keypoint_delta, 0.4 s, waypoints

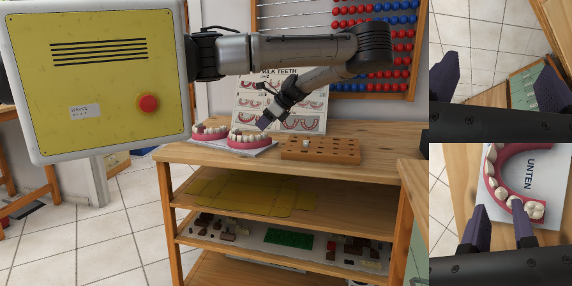R 154 305 1079, -61 74 27, 41 0 91, 29. L -403 55 1046, 0 100 0, 93 0 36, 94. Base. Camera 1196, -2 32 95, 100 6 0

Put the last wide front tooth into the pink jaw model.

R633524468499499494495499495 L500500500 B500500500
